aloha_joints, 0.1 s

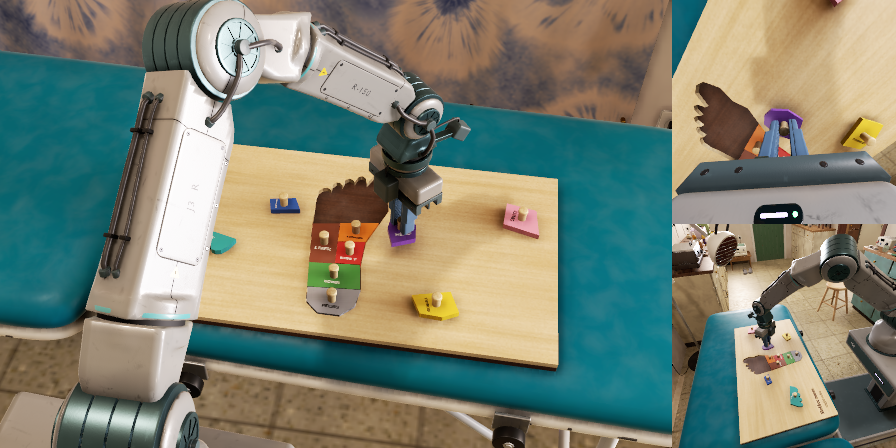R joints -3 50 -33 94 35 47 -3, 582 -186 783, 0 0 -100, -68 -74 0, 13. Torso joints 449. Camera -279 -288 1733, 65 15 -74, 21 -98 -1
[-0.051, 0.865, -0.579, 1.639, 0.608, 0.822, -0.047, 0.12, 0.449]

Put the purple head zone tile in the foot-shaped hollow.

[-0.087, 0.874, -0.610, 1.566, 0.600, 0.894, 0.075, 0.00, 0.449]
